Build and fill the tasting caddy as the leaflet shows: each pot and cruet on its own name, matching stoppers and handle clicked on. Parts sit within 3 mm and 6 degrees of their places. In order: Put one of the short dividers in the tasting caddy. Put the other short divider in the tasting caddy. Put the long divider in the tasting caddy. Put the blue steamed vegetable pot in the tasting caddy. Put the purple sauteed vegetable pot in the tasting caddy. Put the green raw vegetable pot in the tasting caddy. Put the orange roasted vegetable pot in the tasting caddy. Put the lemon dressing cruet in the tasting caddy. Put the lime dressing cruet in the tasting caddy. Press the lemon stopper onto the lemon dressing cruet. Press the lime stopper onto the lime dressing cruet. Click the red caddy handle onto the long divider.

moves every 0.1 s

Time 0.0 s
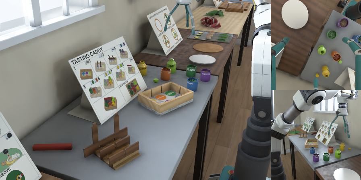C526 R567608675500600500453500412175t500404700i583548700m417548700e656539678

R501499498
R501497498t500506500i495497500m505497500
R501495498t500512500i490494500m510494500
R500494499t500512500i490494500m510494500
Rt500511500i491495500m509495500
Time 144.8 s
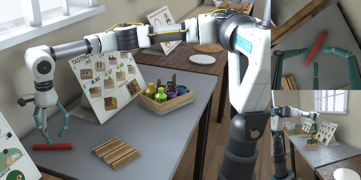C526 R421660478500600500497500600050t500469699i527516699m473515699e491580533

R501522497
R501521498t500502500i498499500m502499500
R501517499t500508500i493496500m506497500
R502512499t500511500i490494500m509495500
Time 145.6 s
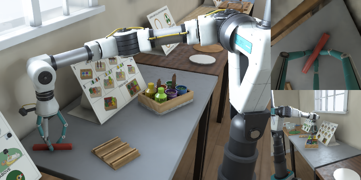C526 R421667477500600501497499600022t500482700i515510700m486510700e492584531

Rt500521491i476484488m523485489
Rt500535484i461475477m537476478
Rt500538481i465473477m535474477
Rt500539482i465473477m535474477
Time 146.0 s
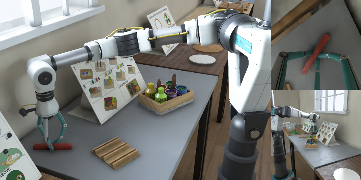C526 R421668477500600501497499600011t500485697i503509695m496509696e492584531

Rt500538483
R502498498t500537484i466472477
Ri466473477
hold
R501498499
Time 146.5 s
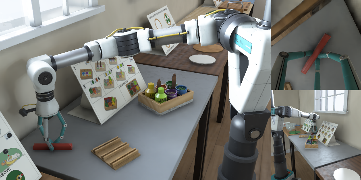C526 R421668477500600501497499600011t500485698i503509695m496509696e492584531

hold
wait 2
R503494500
R505490502
R511483507500498500500
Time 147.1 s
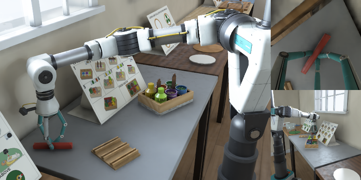C526 R421667477500600501497499600011t500485698i503509695m496509696e492584532

R518479513500497500500
R528471522500495500500
R537465529500493500500
R544460534500492499500
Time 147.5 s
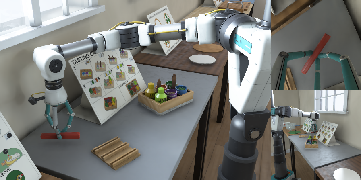C526 R429658484499600500491499600011t500485698i503509695m496509696e493581544

R548459537500491499500
R550459538500491499500
R551459539500491499500
R552460540500491499500
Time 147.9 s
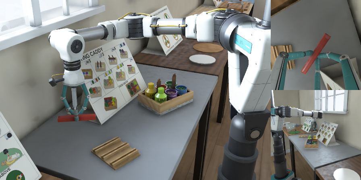C526 R444645496499600500482500598011t500485698i503509695m496509696e500576564

R553462541501491499500
R553465541501491499500
R554467542501491499500
R556472543500491498500
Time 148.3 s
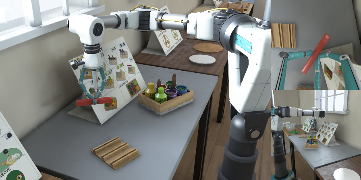C526 R460635509498600500472499596011t500485698i503509695m496509696e509572580

R556476544500491498500
R557480545500491498500e549490549
R558483546501491499500
R559487546501491499500
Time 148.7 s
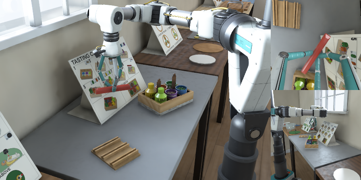C526 R478629524499600500463499593011t500485698i503509695m496509696e524569595

R559491546501491499500
R559493546500491499500
R559495546500491499500
R559496546500491499500
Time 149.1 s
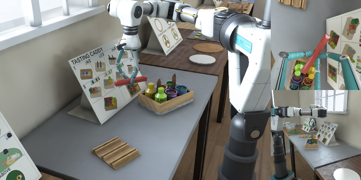C526 R496627539499600500454499589011t500485698i503509695m496509696e544567609

R559498546501491499500
R559499546501491499500
R559499545501491499500
R558500544500492499500e596491510
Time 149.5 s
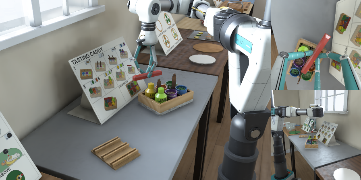C526 R512627552499600501447499585011t500485698i503509695m496509696e570565617

R555500542500492499500e597493504
R548500536500493499500
R540500530500494499500
R530500522
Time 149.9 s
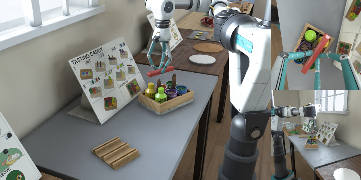C526 R527628564499600500440499580011t500485698i503509695m496509696e597563618

R522500516500497499500
R515500510
R510500506501498500500
hold
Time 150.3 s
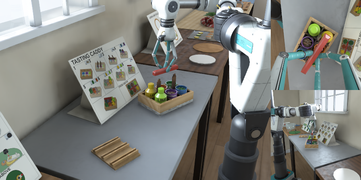C526 R533628569500600500438500578011t500485698i503509695m496509696e607562616

hold
R501499500
hold
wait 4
R500499498
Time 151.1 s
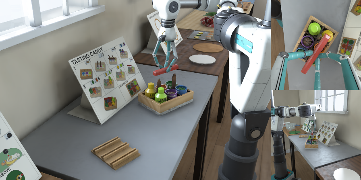C526 R534628569500600501437499578011t500485698i503509695m496509696e609562616

R499499498
hold
hold
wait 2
R502501497499499500500
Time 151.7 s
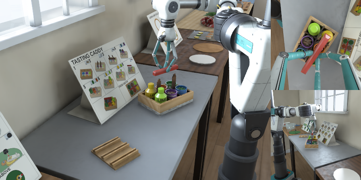C526 R533628569500600501437499578011t500485698i503509695m496509696e608562616

R503503495498498500500
R504506494497498499500
R504507495497498499500
R503508496498498499500
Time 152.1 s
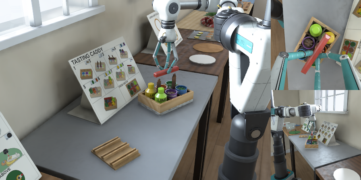C526 R534630568500600499436501577011t500485698i503509695m496509696e609562615

R501508497498498500500
R501509498
R501509498
R501509499
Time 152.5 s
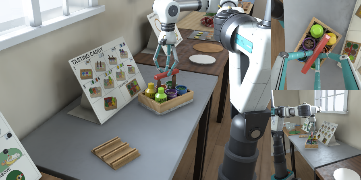C526 R534633567501600497435503576011t500485698i503509695m496509696e610561615

R501509498e503503499
R501509499
R500509499
R500509499
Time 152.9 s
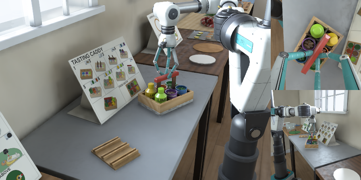C526 R535636567501600497435503576011t500485698i503509695m496509696e610562615

R500510498
R500512499
R500514499
hold
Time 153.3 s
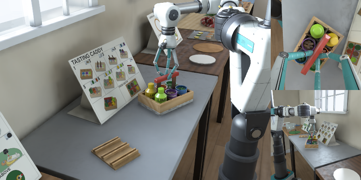C526 R535637567500600497435502576011t500485697i502509695m496509695e610562615

hold
R500506500
R500502500
R500501500
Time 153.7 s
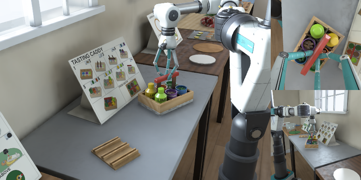C526 R535637567500600497434503575010t500485697i502509695m496509695e610562615

Rt500537483
hold
hold
R500499499
hold
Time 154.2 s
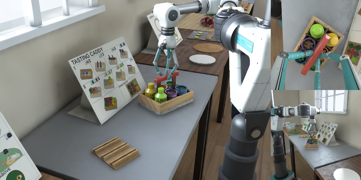C526 R535637567500600497435503576011t500485697i502510695m496509696e610562615

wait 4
Ri468473478m534473477
Rm533473477
R500499499t500535485i470475480m531475479
Rt500517494i487487492m514487492
Rt500499500i503500500m497500500
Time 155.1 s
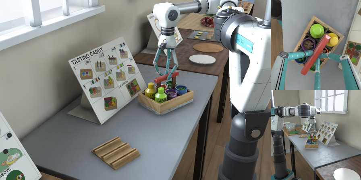C526 R535637567501600497435503576011t500485697i502510695m495509696e610562615

Ri505501500m495500500
Rt500499500i505501500m495501500
Rt500499499i504500500m496500500
Rt500498500i503501501m497501501
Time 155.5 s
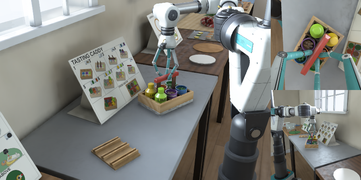C526 R534637567501600497435503576019t500481697i508511695m490511696e610562615

Rt500489501i515505503m487504502
Rt500488502i516504504m486504503
Rt500492501i513502502
Rt500499500i506500501m495501501
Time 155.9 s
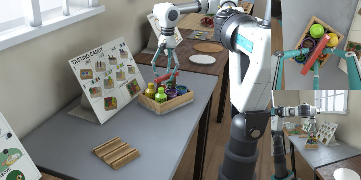C526 R534637567501600497435503576045t500470699i524515699m476515699e610562615

R501497498t500501501m498500501
R501494498i501500501
R501487498
R501479498
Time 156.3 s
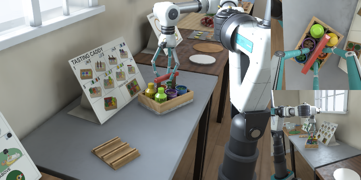C526 R535635567501600497435503576046t500471700i525515699m475515700e610562615

R500469499
R500462499
R500459499e498504501
R501462498
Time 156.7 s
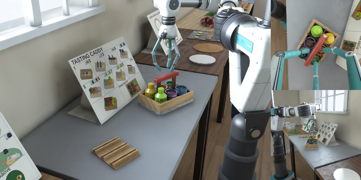C526 R535624567500600497435503576046t500471700i525515699m475515700e610562615

R501468498
R500476498
R500482499
R500487499
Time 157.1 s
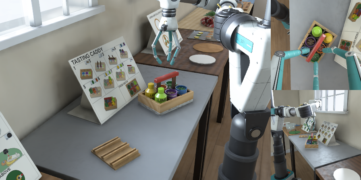C526 R535617567500600497435503576046t500471700i525515699m475515700e608562616

hold
hold
hold
hold
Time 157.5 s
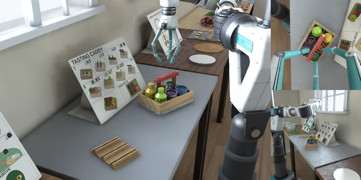C526 R535615567501600497435503576046t500471700i525515699m475515700e607562616

hold
hold
hold
hold
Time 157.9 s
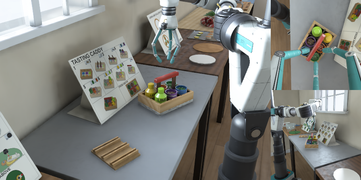C526 R535615567501600497435503576046t500471700i525515699m475515700e607562616

hold
hold
hold
hold
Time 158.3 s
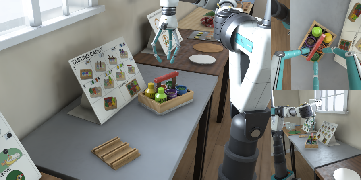C526 R535615567501600497435503576046t500471700i525515699m475515700e607562616

done
